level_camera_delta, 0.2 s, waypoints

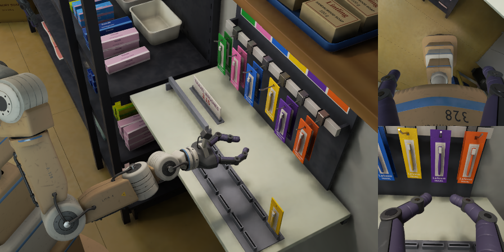R 149 945 809, 87 18 45, 46 0 -89, 28, tips 0 -23 146, 0 22 146. L -471 687 1047, 0 100 0, 89 0 -45, 126, tips 0 75 146, 0 -74 147. Base. Camera 1124, 1 73 68, 100 -1 0

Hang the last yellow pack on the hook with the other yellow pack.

R508507447500500500500t500499500i500500500 B500500500
